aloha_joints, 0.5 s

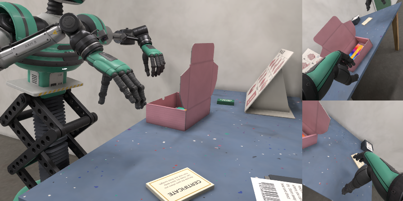R joints 48 55 -26 112 51 -78 31, 565 -259 929, 6 7 -100, 99 8 7, 96, tips 15 -14 122, 21 108 124, 4 108 125, -13 108 121, -28 104 102. L joints 38 87 -24 141 73 -55 26, 423 197 937, 8 -5 -100, -86 51 -10, 30, tips 15 -24 125, 21 -69 126, 4 -70 125, -12 -69 121, -28 -71 109. Torso joints 196. Base. Camera 904 -760 1089, -43 87 -25, 89 45 1
[0.659, 1.517, -0.422, 2.454, 1.275, -0.957, 0.461, 0.31, 0.015, -0.024, 0.125, 0.021, -0.069, 0.126, 0.004, -0.070, 0.125, -0.012, -0.069, 0.121, -0.028, -0.071, 0.109, 0.845, 0.961, -0.448, 1.963, 0.896, -1.364, 0.543, 1.00, 0.015, -0.014, 0.122, 0.021, 0.108, 0.124, 0.004, 0.108, 0.125, -0.013, 0.108, 0.121, -0.028, 0.104, 0.102, 0.196, 0.000, 0.000, 0.000]

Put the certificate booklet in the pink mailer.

[0.659, 1.516, -0.423, 2.452, 1.275, -0.956, 0.459, 0.31, 0.015, -0.025, 0.125, 0.021, -0.069, 0.126, 0.004, -0.070, 0.125, -0.012, -0.070, 0.121, -0.028, -0.071, 0.109, 1.135, 0.672, -0.571, 1.403, 0.625, -1.366, 0.629, 1.00, 0.015, -0.014, 0.123, 0.021, 0.108, 0.124, 0.004, 0.107, 0.125, -0.013, 0.108, 0.121, -0.028, 0.106, 0.101, 0.196, 0.000, 0.000, 0.000]
